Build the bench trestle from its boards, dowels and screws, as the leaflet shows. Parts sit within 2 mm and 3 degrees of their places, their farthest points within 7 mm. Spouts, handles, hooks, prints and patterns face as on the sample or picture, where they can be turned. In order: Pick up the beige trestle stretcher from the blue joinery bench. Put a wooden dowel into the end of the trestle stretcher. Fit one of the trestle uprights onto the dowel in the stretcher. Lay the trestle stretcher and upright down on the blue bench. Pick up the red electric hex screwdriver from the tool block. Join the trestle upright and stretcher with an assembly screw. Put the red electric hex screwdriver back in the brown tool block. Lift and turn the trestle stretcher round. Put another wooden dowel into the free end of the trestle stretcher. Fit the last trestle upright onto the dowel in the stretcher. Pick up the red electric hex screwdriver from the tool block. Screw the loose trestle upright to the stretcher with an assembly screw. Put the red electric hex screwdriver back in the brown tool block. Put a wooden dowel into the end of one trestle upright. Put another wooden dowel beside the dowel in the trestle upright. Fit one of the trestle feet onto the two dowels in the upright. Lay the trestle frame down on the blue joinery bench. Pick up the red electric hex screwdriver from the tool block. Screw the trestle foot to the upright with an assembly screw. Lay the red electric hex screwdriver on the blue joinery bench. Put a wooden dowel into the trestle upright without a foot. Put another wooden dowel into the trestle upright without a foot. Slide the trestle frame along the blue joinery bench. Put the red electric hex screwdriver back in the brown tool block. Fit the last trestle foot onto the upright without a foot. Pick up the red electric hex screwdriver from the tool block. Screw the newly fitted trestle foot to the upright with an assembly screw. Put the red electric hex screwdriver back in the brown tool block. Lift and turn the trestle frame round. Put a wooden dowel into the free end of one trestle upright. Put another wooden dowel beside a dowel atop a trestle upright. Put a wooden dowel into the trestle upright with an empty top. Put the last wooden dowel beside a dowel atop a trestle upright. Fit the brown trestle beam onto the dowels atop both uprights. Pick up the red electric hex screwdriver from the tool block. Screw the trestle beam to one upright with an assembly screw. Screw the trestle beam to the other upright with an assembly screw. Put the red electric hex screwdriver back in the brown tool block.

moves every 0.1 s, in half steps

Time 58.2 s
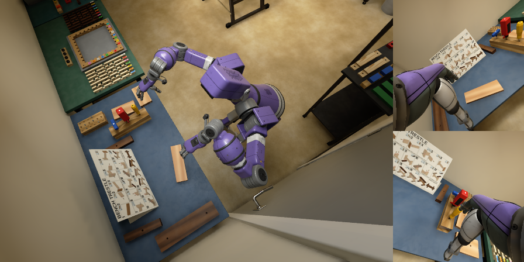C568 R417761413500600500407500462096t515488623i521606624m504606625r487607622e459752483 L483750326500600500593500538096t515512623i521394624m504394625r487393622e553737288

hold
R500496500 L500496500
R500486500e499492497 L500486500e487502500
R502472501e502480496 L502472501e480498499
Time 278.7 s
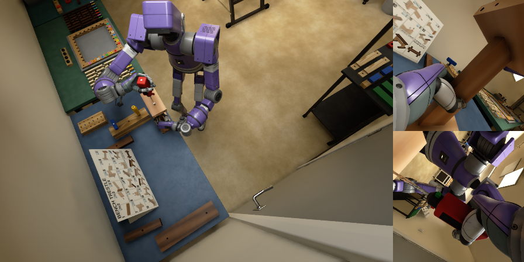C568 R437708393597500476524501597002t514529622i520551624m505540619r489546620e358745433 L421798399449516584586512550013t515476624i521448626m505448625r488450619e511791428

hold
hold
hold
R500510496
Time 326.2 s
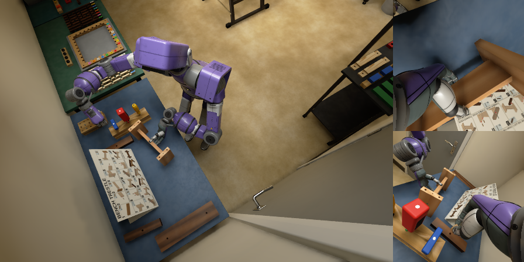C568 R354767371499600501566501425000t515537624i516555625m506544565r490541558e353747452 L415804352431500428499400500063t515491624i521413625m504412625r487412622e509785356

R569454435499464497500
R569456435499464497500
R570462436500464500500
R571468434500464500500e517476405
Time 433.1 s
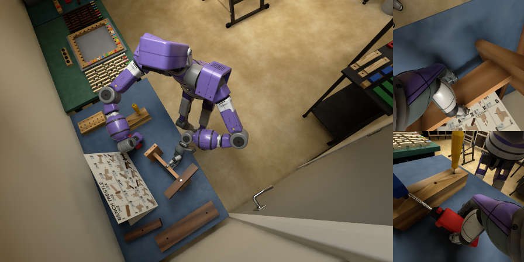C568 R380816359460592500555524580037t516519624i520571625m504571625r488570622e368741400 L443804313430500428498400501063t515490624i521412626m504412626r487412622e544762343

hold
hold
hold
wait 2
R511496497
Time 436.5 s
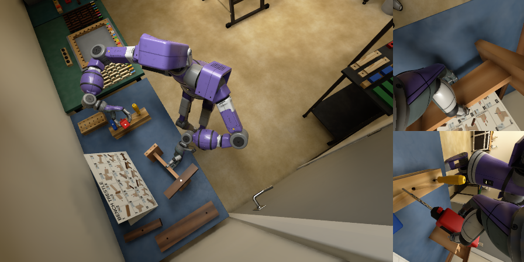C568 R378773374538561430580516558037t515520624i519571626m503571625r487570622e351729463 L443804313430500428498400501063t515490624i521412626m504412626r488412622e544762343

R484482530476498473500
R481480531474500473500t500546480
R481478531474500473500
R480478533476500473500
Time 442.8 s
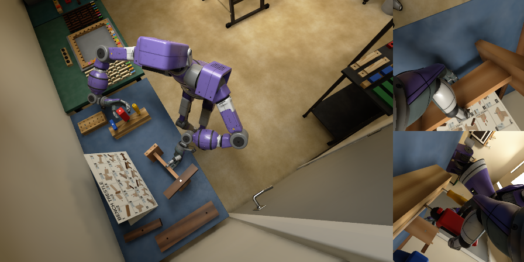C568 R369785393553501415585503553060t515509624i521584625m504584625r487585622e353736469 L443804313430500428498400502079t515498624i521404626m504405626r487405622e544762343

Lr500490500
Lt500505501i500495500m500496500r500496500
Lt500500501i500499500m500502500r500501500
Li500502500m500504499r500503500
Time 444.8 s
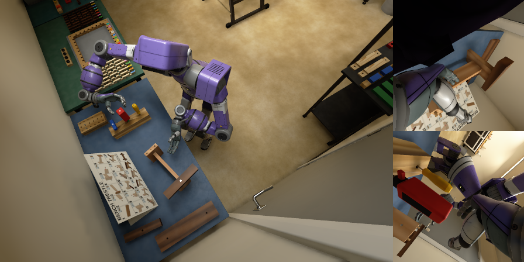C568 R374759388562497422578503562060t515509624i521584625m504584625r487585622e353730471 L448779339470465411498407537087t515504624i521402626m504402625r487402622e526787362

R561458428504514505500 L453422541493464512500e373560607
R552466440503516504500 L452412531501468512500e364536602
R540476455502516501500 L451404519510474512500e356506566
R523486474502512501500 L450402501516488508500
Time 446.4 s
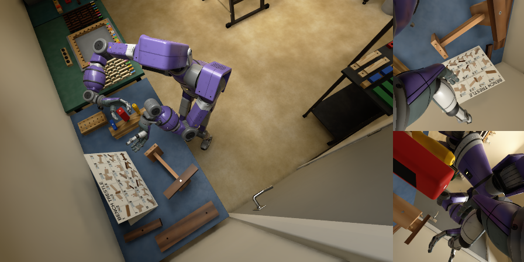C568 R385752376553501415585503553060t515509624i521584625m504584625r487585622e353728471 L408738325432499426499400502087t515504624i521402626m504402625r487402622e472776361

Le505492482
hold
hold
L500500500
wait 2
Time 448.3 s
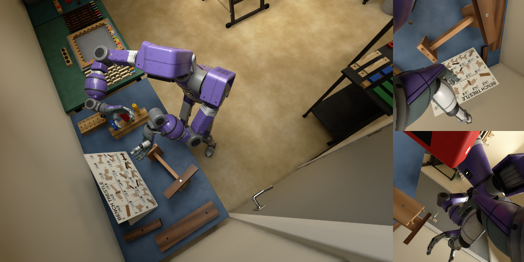C568 R391752364555501417583503555060t515509624i521584625m504584625r487585622e356728458 L414739314433500426498400501087t515504624i521402626m504402625r487402622e480776350

B519529515
B521531516
B523534517
B525536518
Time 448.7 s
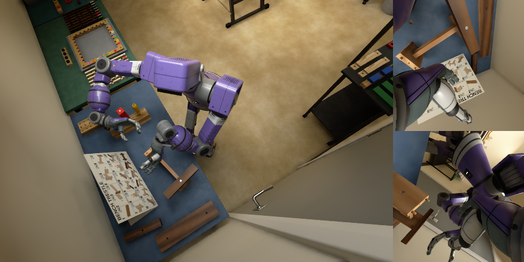C568 R403752343560501420580503560060t515509624i521584625m504584625r487585622e363728438 L429739294437500423498400501087t515504624i521402626m504402625r487402622e491776336

B525537518
B526538519
L500500500 B526538520
B527539520
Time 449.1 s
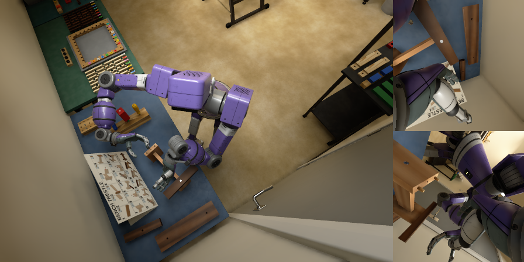C568 R418752321564501423577503564060t515509624i521584625m504584625r487585622e371728414 L447739274441500419498400501087t515504624i521402626m504402625r487402622e506776319

B526539520
B525538519
B525537519
R499500502 B524535517
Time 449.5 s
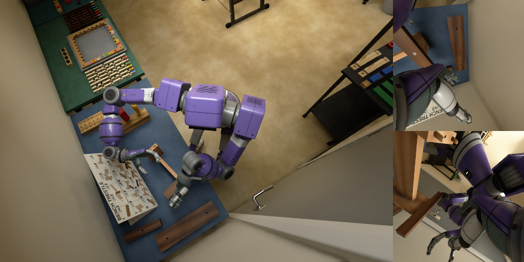C568 R432752303568501427573503568060t515509624i521584625m504584625r487585622e382728390 L463739257445500416498400501087t515504624i521402626m504402625r487402622e521776304

B523533517
B521530516
B519527514
B516524512
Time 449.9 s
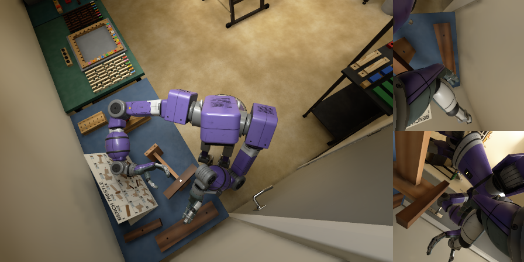C568 R446752284572501430570503572060t515509624i521584625m504584625r487585622e391728372 L480739241450500413498400501087t515504624i521402626m504402625r487402622e535776291

B514522510
B512517509
B510513507
B507509505
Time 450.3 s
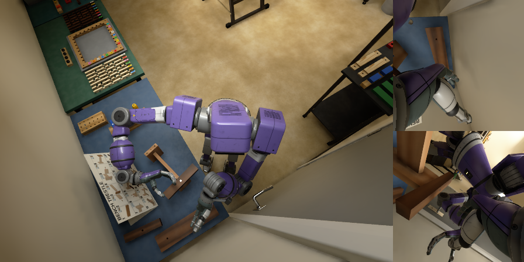C568 R454752276573501432568503573060t515509624i521584625m504584625r487585622e397728361 L489739233452500412498400501087t515504624i521402626m504402625r487402622e543776285

B503505502
hold
hold
hold
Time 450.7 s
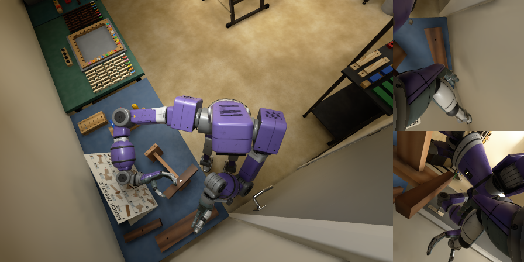C568 R454752276574501432568504574060t515509624i521584625m504584625r487585622e398728359 L489739233452500412498400501087t515504624i521402626m504402625r487402622e544776284

hold
hold
hold
hold
R495500497500498513500t500499500i500502500m500502500r500501500
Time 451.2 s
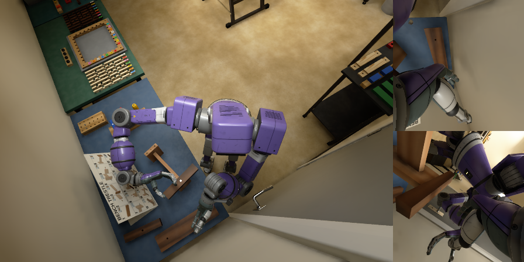C568 R455752276574501432568503574060t515509624i521584625m504584625r487585622e398728359 L489739233452500412498400501087t515504624i521402626m504402625r487402622e544776284

R489500494499494527500t500498500r500502500
R484498492500494534500
R482498491501494537500
R483498489500494538500
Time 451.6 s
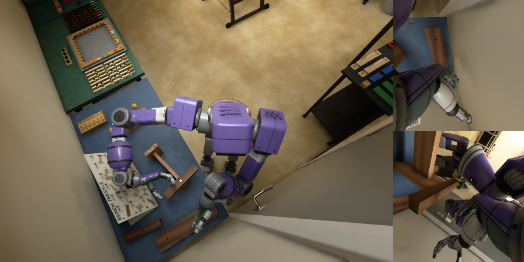C568 R452753274574518435562518576064t515507624i521586625m504586625r487587622e398727358 L489739233452500412498400501087t515504624i521402626m504402625r487402622e544776284

R482500486500494538500
R484502483500494538500
R484502483498494538500
R483504480498492538500
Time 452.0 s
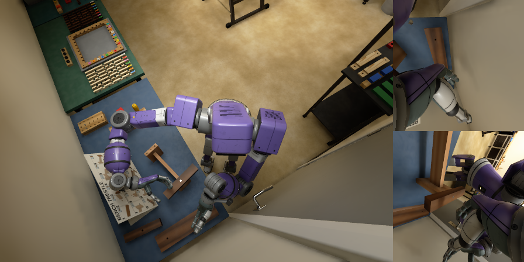C568 R448754271569538439550535579064t515507624i521586625m504586625r487587622e398726353 L489739233452500412498400501087t515504624i521402626m504402625r487402622e544776284

R482506479499494536500
R482506475498494538500
R480508474498494538500
R480514469498494538500
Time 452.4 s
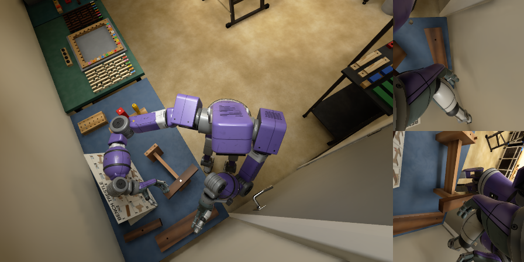C568 R443756266559555441535548580064t515507624i521586625m504586625r487587622e399725345 L489739233452500412498400501087t515504624i521402626m504402625r487402622e544776284

R479518466498494538500
R479522464498494538500
R476526460498494538500e511492454
R475534453500494538500
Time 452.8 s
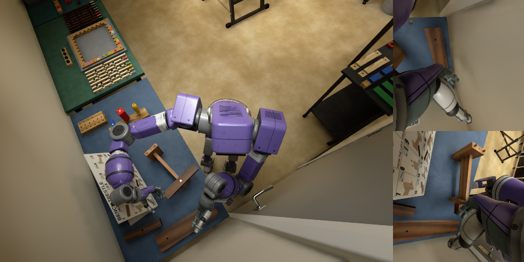C568 R438761258545569443516556581064t515507624i521586625m504586625r487587622e401725335 L489739233452500412498400501087t515504624i521402626m504402625r487402622e544776284

R474540447498494538500
R470550441498494538500
R468556433500494538500
R466562428503494538500
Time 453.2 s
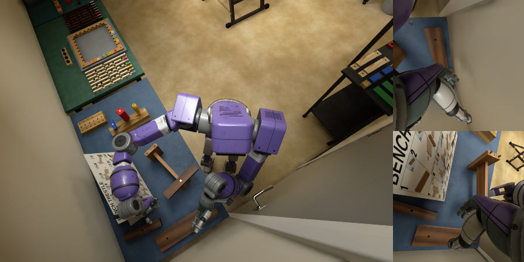C568 R431771246527579445496558581064t515507624i521586625m504586625r487587622e406726322 L489739233452500412498400501087t515504624i521402626m504402625r487402622e544776283

R462570426504494539500
R458576430507496538500
R458574439508496536500
R456576451510496537500
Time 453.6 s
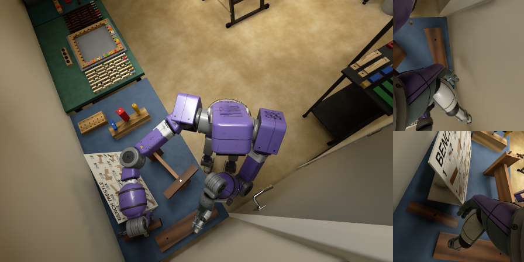C568 R421787231506586450477550584064t515507624i521586625m504586625r487587622e417729306 L489739233452500412498400501087t515504624i521402626m504402625r487402622e544776283

R453574468510494537500
R451574485513494536500
R453570500512494533500
R466560505508496523500
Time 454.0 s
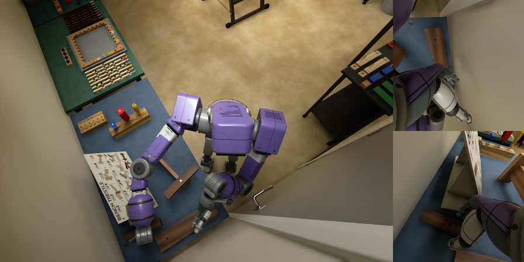C568 R411800227488589457464537586064t515507624i521586625m504586625r487587622e427735297 L489739233452500412498400501087t515504624i521402626m504402625r487402622e544776283

R481550506505498512500
R494530503
hold
hold
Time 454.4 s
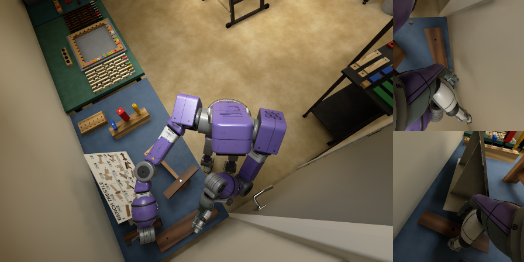C568 R408809228482590460460531586064t515507624i521586625m504586625r487587622e429738296 L489739233452500412498400501087t515504624i521402626m504402625r487402622e544776283

hold
R496516495
R494532490499502502500
R494538490
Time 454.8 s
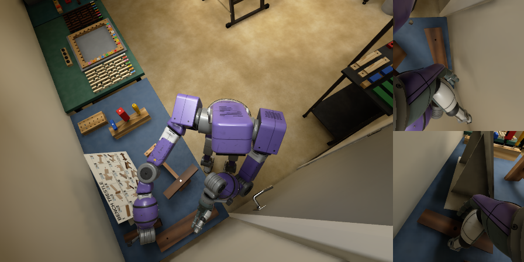C568 R407812227481589459460531587064t515507624i521586625m504586625r487587622e432740294 L489739233452500412498400501087t515504624i521402626m504402625r487402622e544776283

R497536494
R498532499
R500528500
R500516500
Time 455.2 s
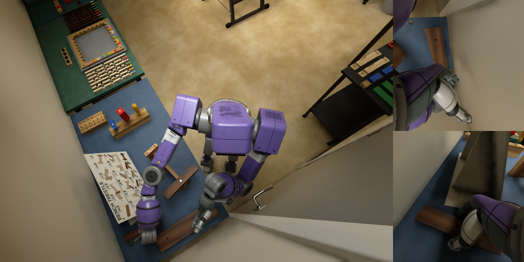C568 R406819226480589460461531587064t515507624i521586625m504586625r487586621e438744292 L489739233452500412498400501087t515504624i521402626m504402625r487402622e544776283

hold
Rt500507500i500495500m500495500r500495500
Rr500495500
Ri500495500m500495500r500495500
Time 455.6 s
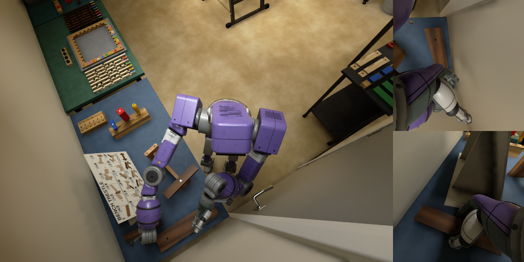C568 R406819226480589460461530587054t515513624i521582625m504582625r488582621e438744292 L489739233452500412498400501087t515504624i521402626m504402625r487402622e544776284

Rt500505500i500495500m500495500r500495501
Ri500495500m500495500r500495501
Rt500504500i500495500m500495500r499495500
Rt500503500i500495500m500495500r499495500
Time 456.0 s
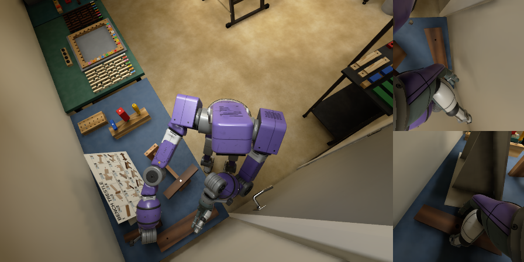C568 R406819226481589459460531587045t515516624i521576625m504577625r488577622e438744292 L489739233452500412498400501087t515504624i521402626m504402625r487402622e544776283

Rt500499500i500495500m500495500r499500500
Ri500495500m500501500r500501500
Rt500506500i500498500m500499500r500499500
Rt501520497i500493498m500496499r500498500
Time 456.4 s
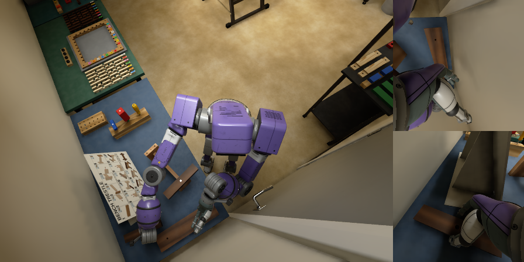C568 R406819226480589459460531587044t515516624i521573626m504575625r487576622e438744292 L489739233452500412498400501087t515504624i521402626m504402625r487402622e544776283

Rt502532492i500486496m500491497r500496499
Rt503535490i500482495m500490497r501495499
Ri500481495m500488497
Rt501529492i500483496m500490498
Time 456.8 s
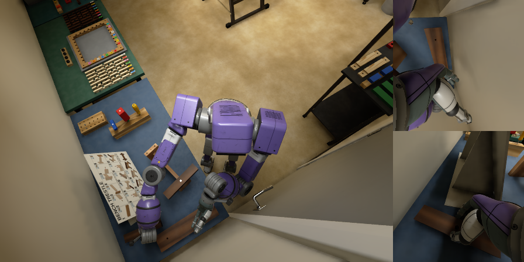C568 R406819226480589459460531586032t517524623i521570625m504572624r488573621e437744292 L489739233452500412498400501087t515504624i521402626m504402625r487402622e544776284

Rt501528491i499483496m500490498r500497500
Rt501530490i499482495m500490498
Rt502531489i499481495m501489497r500497500
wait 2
Rt501532488i499481494m500489497r500496499
hold
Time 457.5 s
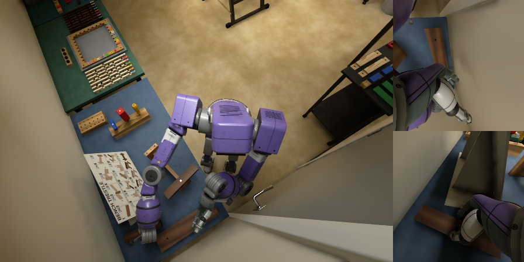C568 R406819226480589459460531586032t517523624i521569625m504571625r488572621e437744292 L489739233452500412498400501087t515504624i521402626m504402625r487402622e544776283

hold
R501502498500500500500t500517496i500490498m500495499r500498500
R502498496t501500500i501500500m501500500r500501500
R502494496t500499500i500501500m500501500
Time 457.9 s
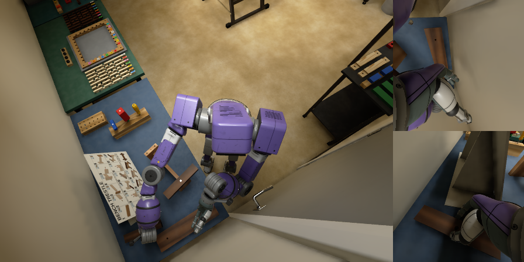C568 R406819226480589459460532586033t517523624i521569625m504571625r488572621e437744292 L489739233452500412498400501087t515504624i521402626m504402625r487402622e544776283

R502492496t500498500i500502500m500502500r500502500
R501494498t500498500i500502500m500503500r500503500
Rt500497500i500503500m500503500r500504500
Rt499492500i500508500m500508500r500509500
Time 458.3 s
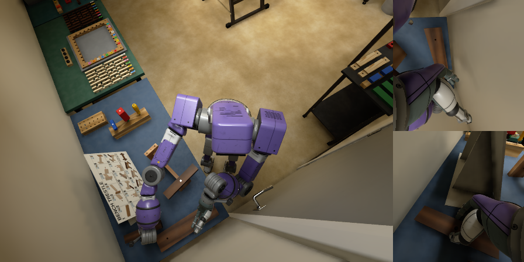C568 R407817226480589459460531586038t517521624i521572625m504574625r487575621e437743292 L489739233452500412498400501087t515504624i521402626m504402625r487402622e544776283

Rt498487500i500513500m500512500r500512500
Rm500509500r500509500
Rt499494500r500504500
R502500501
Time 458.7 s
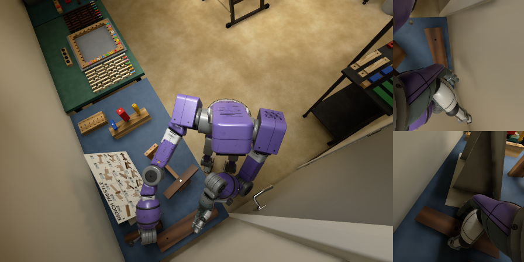C568 R407817226480589459460531586061t516508624i521585625m504585625r487586621e437743292 L489739233452500412498400501087t515504624i521402626m504402625r487402622e544776283

R505500503 B501499500
R509500505 B503497500
R511500506 B505494500
R513502509 B507493500
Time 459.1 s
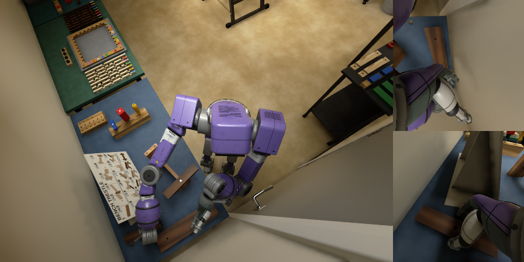C568 R407817226480589459460531586062t515508624i521585625m504585625r487586621e434743292 L488739232452500412498400501087t515504624i521402626m504402625r487402622e543776283

R518502512500500500500 B508491500
R525500513 B509490500
R525500513 B509490500
R524502515 B510489500
